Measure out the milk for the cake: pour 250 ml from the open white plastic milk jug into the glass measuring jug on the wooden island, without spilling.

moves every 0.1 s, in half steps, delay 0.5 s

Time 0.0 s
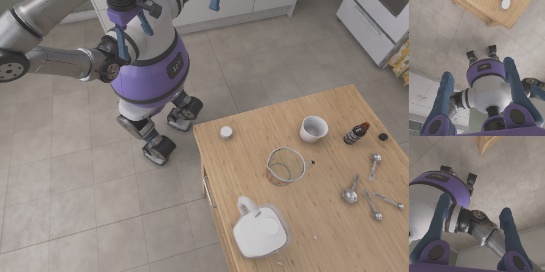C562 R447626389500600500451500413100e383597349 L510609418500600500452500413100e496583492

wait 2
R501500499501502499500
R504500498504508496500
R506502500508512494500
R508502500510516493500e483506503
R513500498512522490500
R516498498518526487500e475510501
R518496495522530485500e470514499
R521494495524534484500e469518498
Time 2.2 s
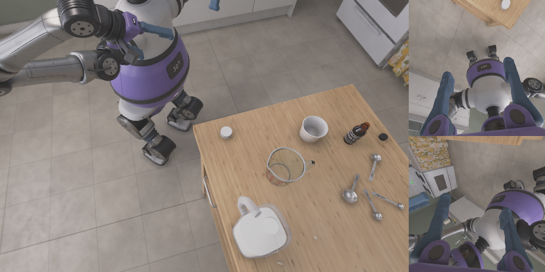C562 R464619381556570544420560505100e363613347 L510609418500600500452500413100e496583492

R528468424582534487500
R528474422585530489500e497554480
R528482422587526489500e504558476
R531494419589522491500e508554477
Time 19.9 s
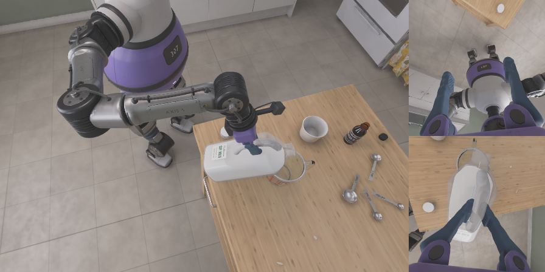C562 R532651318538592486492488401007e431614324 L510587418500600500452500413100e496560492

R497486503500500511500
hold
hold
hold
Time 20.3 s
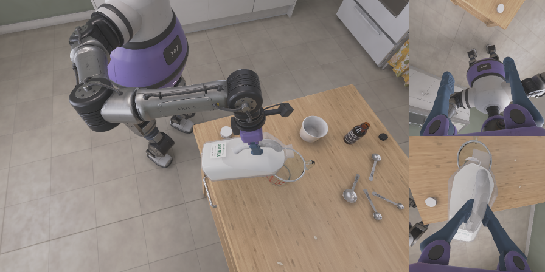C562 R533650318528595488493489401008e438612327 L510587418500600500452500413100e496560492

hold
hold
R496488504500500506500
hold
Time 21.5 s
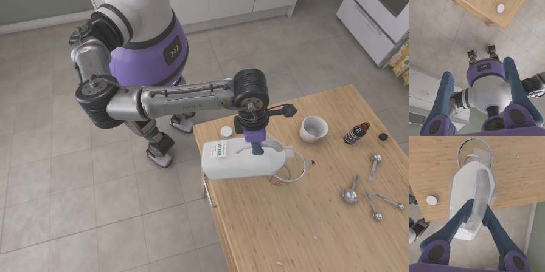C562 R533650318524596488493490401008e441612329 L510587418500600500452500413100e496560492

hold
R496486504502500507500
R497486503500500508500
R497486503500500508500
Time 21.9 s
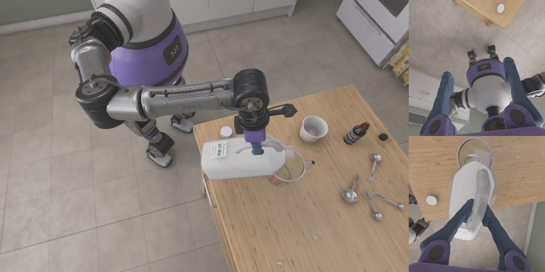C562 R533650318524596488493490401008e441612329 L510587418500600500452500413100e496560492

R496486504500500508500
R497484506500500508500
R499484504500500508500
R499484504500500508500
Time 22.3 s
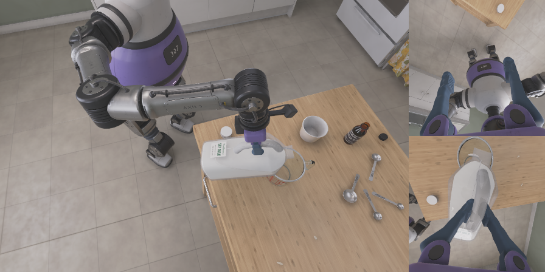C562 R533650318523597489493490401008e441612329 L510587418500600500452500413100e496560492

R497486503499500510500
R496486504499500510500
R497484503500500508500
R497484503500500508500
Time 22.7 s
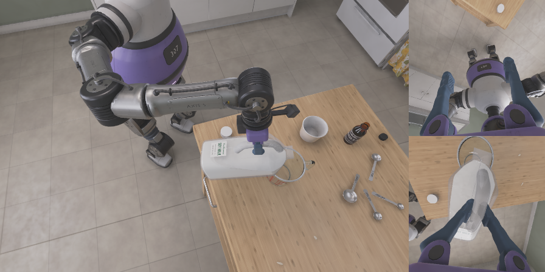C562 R533650318520597489494490401008e443611330 L510587418500600500452500413100e496560492

R497486506500500508500
R497486506500500508500
R497486503500500508500
R497486503500500508500
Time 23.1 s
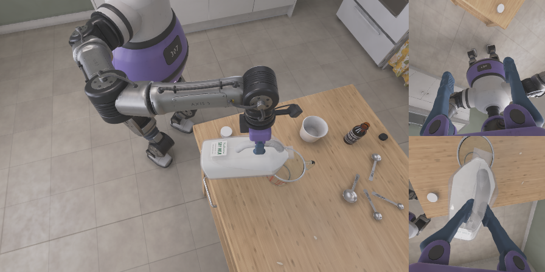C562 R534649318517598488494489401008e446611332 L510587418500600500452500413100e496560492

hold
hold
R496486504499500507500
hold
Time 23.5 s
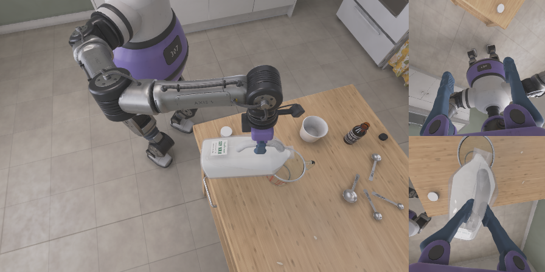C562 R534649318514598489494489401008e447611333 L510587418500600500452500413100e496560492

hold
hold
hold
R493488504
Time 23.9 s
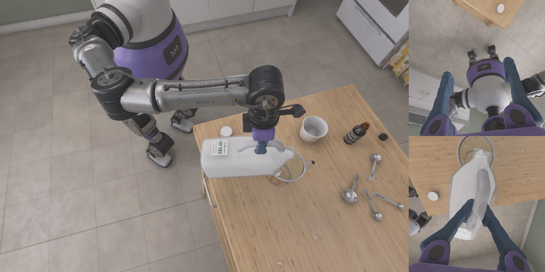C562 R534649318513598489494489401008e448610334 L510587418500600500452500413100e496560492

hold
hold
R496486504
hold
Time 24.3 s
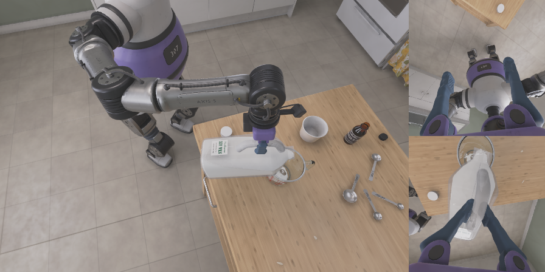C562 R534649318513598488494489401008e449610334 L510587418500600500452500413100e496560492

hold
hold
hold
hold
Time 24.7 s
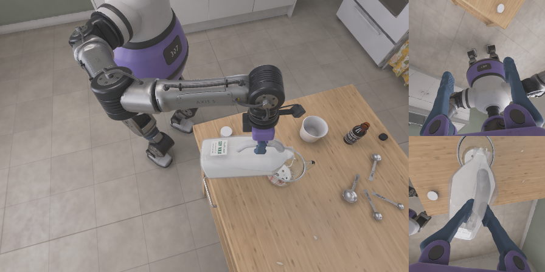C562 R534649318513598488494489401008e449610334 L510587418500600500452500413100e496560492

hold
hold
hold
hold
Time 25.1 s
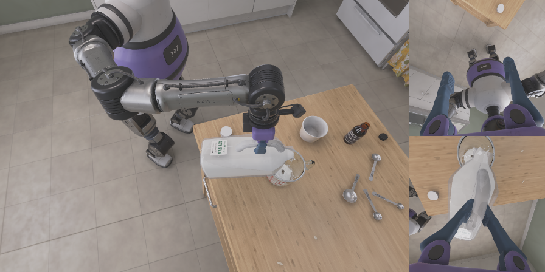C562 R534649318513598488494489401008e449610334 L510587418500600500452500413100e496560492

hold
hold
R496486504502500507500
R496486504500500508500
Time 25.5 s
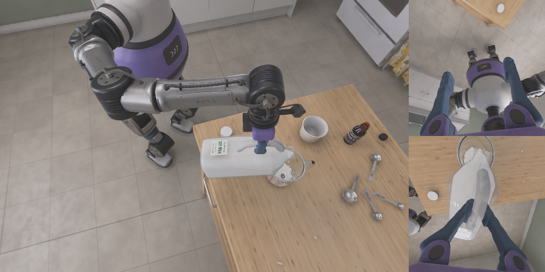C562 R534649318513598488494489401008e449610334 L510587418500600500452500413100e496560492

R497486506500500508500
R497486503
R497486503500500508500
hold
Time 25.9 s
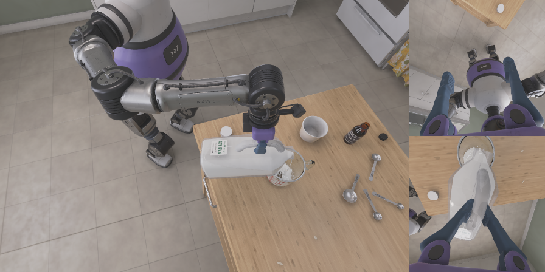C562 R534649318513598488494489401008e449610334 L510587418500600500452500413100e496560492

R496486504500502508500
R496486504
R496486504500500508500
R496486504
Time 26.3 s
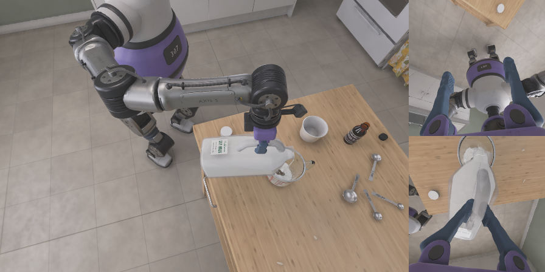C562 R534649318511599489495489401008e450610335 L510587418500600500452500413100e496560492

hold
hold
hold
hold
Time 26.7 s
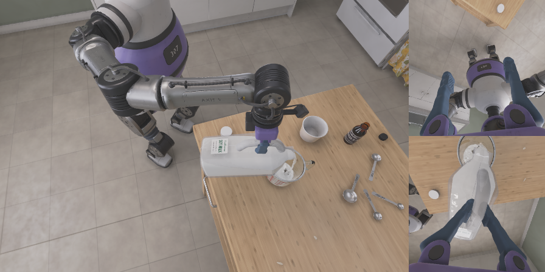C562 R535648318509599489494489401008e452610336 L510587418500600500452500413100e496560492

hold
hold
hold
hold
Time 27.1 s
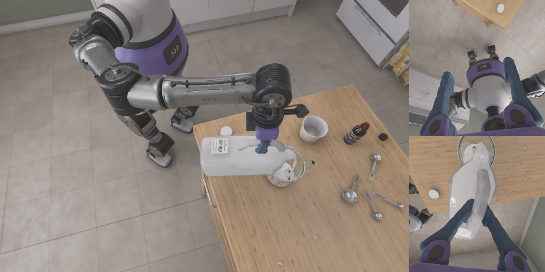C562 R535648318508599489494489401008e452610336 L510587418500600500452500413100e496560492

hold
hold
hold
hold
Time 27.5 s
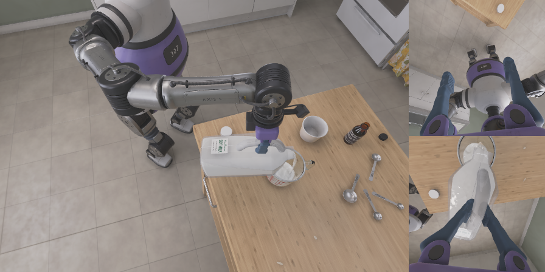C562 R535648318508599489494489401008e452610336 L510587418500600500452500413100e496560492

hold
R497486503500500508500
hold
hold
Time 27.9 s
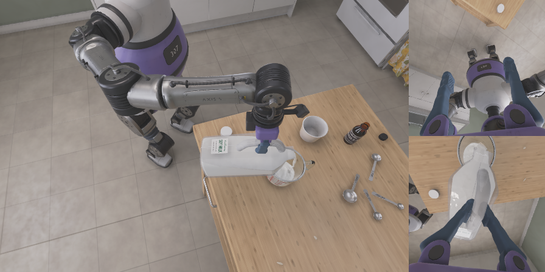C562 R535648318508599489494489401008e452610336 L510587418500600500452500413100e496560492

R496488504
R496488504500500508500
hold
R496486504
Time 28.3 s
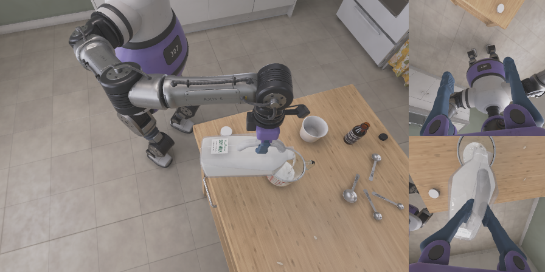C562 R535648318507599489495489401008e453610337 L510587418500600500452500413100e496560492

hold
hold
hold
hold
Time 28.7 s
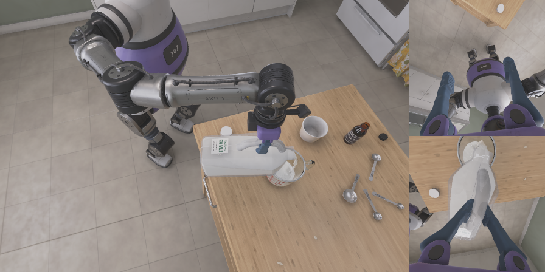C562 R535648318506599489495489401008e454610338 L510587418500600500452500413100e496560492

R496488504
hold
hold
hold
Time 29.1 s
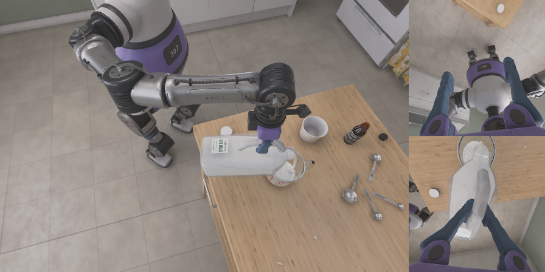C562 R535648318506599489495489401008e454610338 L510587418500600500452500413100e496560492

hold
hold
R496488504
hold
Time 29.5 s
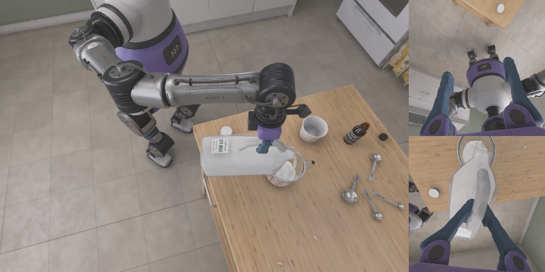C562 R535648318506599489495489401008e454610338 L510587418500600500452500413100e496560492

hold
hold
hold
hold
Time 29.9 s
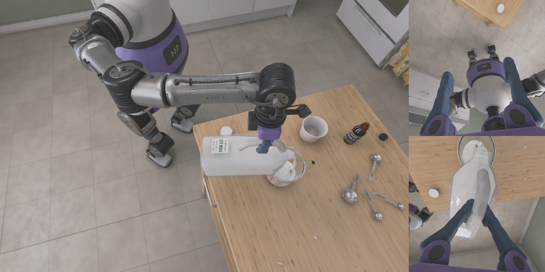C562 R535648318506599489495489401008e454610338 L510587418500600500452500413100e496560492

hold
hold
hold
hold
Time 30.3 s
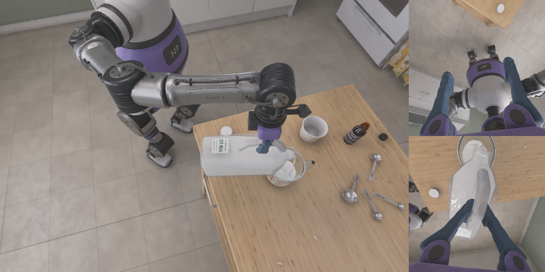C562 R535648318506599489495489401008e454610338 L510587418500600500452500413100e496560492

hold
hold
hold
hold
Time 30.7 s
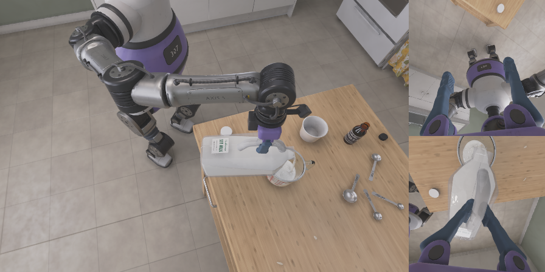C562 R535648318506599489495489401008e454610338 L510587418500600500452500413100e496560492

hold
R496488504500500508500
hold
hold
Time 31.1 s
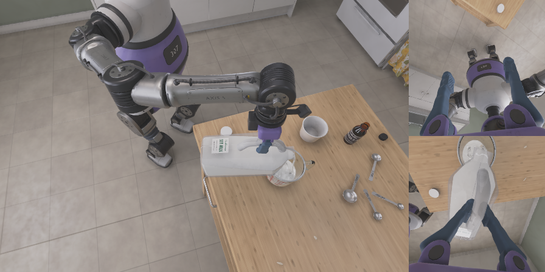C562 R535648318506599489495489401008e454610338 L510587418500600500452500413100e496560492

hold
hold
hold
hold
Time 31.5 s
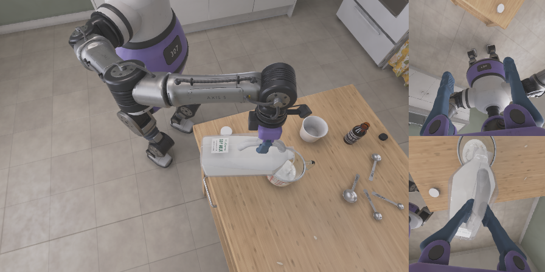C562 R535648318505599489495489401008e455610339 L510587418500600500452500413100e496560492

hold
hold
hold
hold
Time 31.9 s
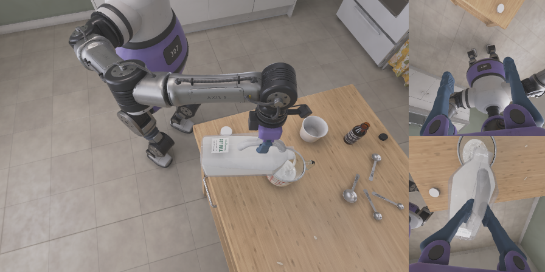C562 R535648318505599489495489401008e455610339 L510587418500600500452500413100e496560492

hold
hold
hold
hold
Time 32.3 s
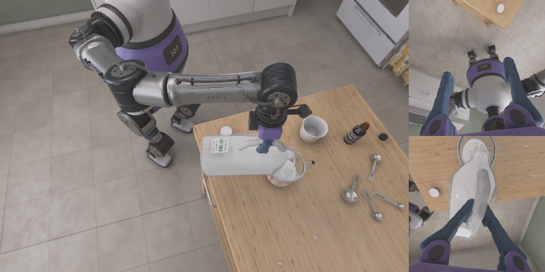C562 R535648318505599489495489401008e455610339 L510587418500600500452500413100e496560492

hold
hold
hold
hold
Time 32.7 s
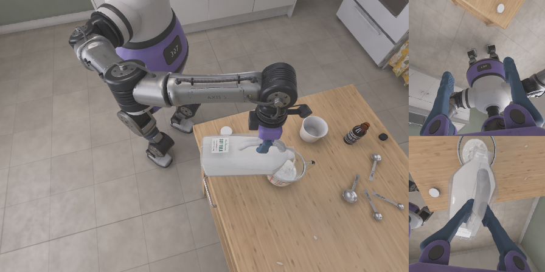C562 R535648318505599489495489401008e455610339 L510587418500600500452500413100e496560492

hold
hold
hold
hold
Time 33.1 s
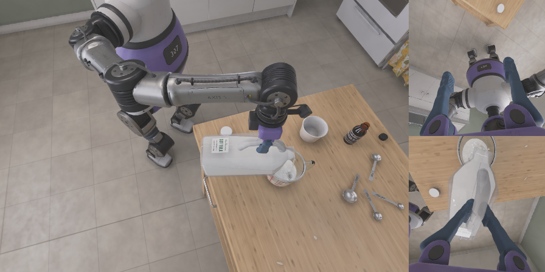C562 R535648318505599489495489401008e455610339 L510587418500600500452500413100e496560492

hold
hold
hold
hold
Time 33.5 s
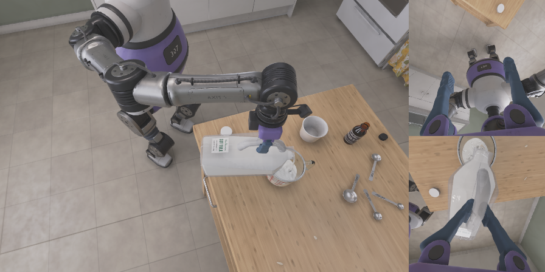C562 R535648318505599489495489401008e455610339 L510587418500600500452500413100e496560492

hold
hold
hold
hold
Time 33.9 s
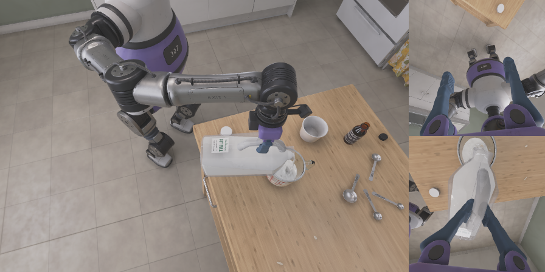C562 R535648318505599489495489401008e455610339 L510587418500600500452500413100e496560492

hold
hold
hold
hold
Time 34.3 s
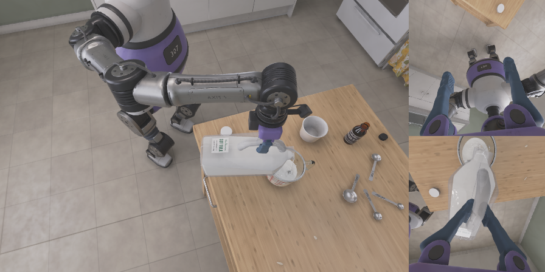C562 R535648318505599489495489401008e455610339 L510587418500600500452500413100e496560492

hold
R497488503
hold
R496488504
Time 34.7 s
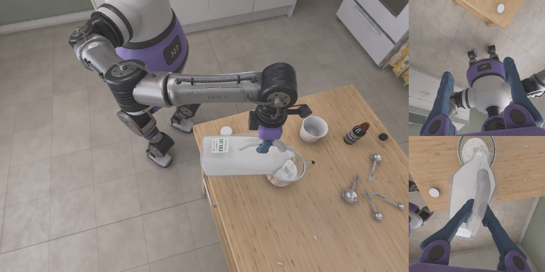C562 R535648318505599489495489401008e455610339 L510587418500600500452500413100e496560492

hold
hold
hold
R493490504500500503500
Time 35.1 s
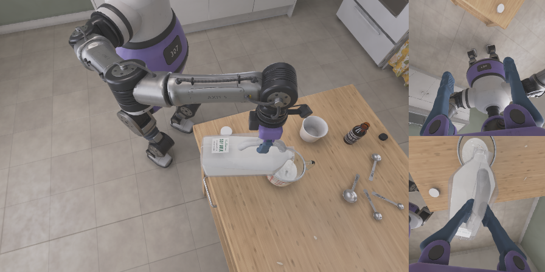C562 R535648318505599489495489401008e455610339 L510587418500600500452500413100e496560492

R492492503500500497500e471496484
R489494503498500493500e458496471 Le499502499
R486496503500500492500e456500477
R489498503503500491500e458506477 L497500503e496510496
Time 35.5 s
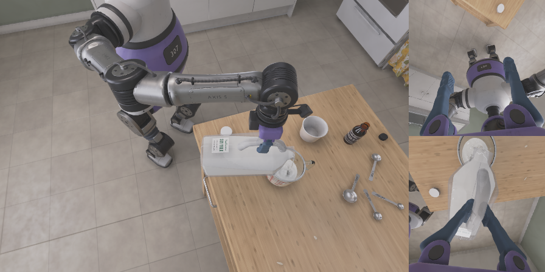C562 R535648318505599489495489401008e456610339 L510587418500600500452500413100e496560492

R490494504501500490500e458502480 Le498508496
R490496504501500493500e466506487
R493486504501500496500e473498488 Le500500500
R493490504500500500500e483500498
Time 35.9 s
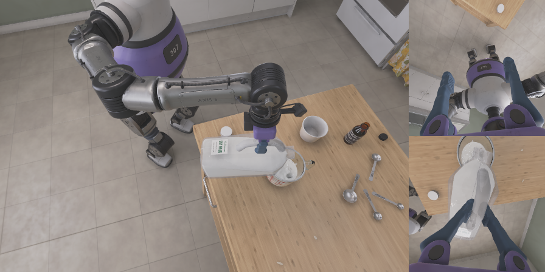C562 R534649318513598487494488401008e450610334 L510587418500600500452500413100e496559492

R494490503499500501500e487500499
Re493496499 Le499504499
Le499506499
Re499496504
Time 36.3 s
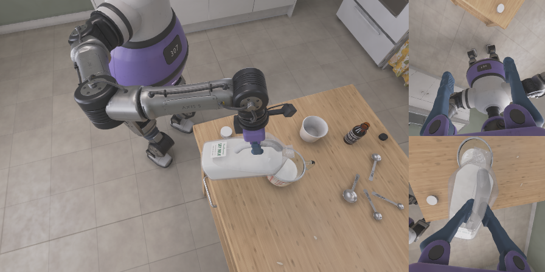C562 R532650318525596488493490401008e440612329 L510587418500600500452500413100e496560492

R499490504502500504500e496494504
Re494492500
hold
R496488504500500506500
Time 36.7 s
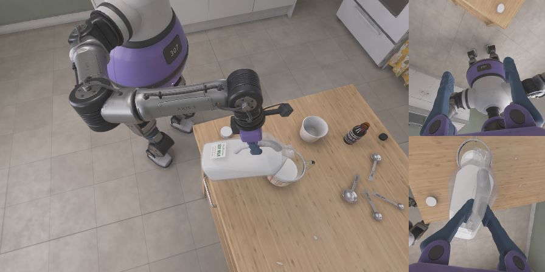C562 R532650318527595488492489401008e438612327 L510587418500600500452500412100e496559492

hold
R497488503
hold
R499490501
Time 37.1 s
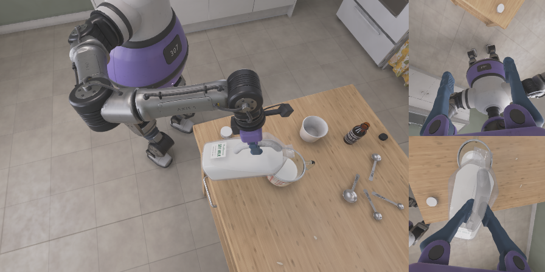C562 R532650318527595488492490401008e438612327 L510587418500600500452500413100e496559492

R499488501500500503500
R497488503
hold
hold
